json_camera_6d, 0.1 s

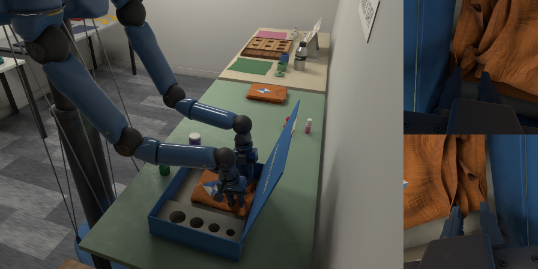R 128 247 1110, 25 75 61, 92 2 -40, 26. L 180 172 1221, 12 93 34, -92 -2 39, 27. Base. Camera 881, -1 -83 -55
{"right": {"position": [0.128, 0.247, 1.110], "rotation": [0.312, -0.657, 0.686, 0.918, 0.021, -0.397], "gripper": 0.026}, "left": {"position": [0.180, 0.172, 1.221], "rotation": [-0.375, 0.361, -0.854, -0.919, -0.022, 0.395], "gripper": 0.027}, "base": [0.000, 0.000, 0.000]}

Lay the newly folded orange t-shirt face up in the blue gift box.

{"right": {"position": [0.126, 0.226, 1.097], "rotation": [0.309, -0.659, 0.685, 0.914, 0.007, -0.406], "gripper": 0.026}, "left": {"position": [0.178, 0.152, 1.209], "rotation": [-0.377, 0.361, -0.853, -0.917, -0.014, 0.399], "gripper": 0.027}, "base": [0.000, 0.000, 0.000]}
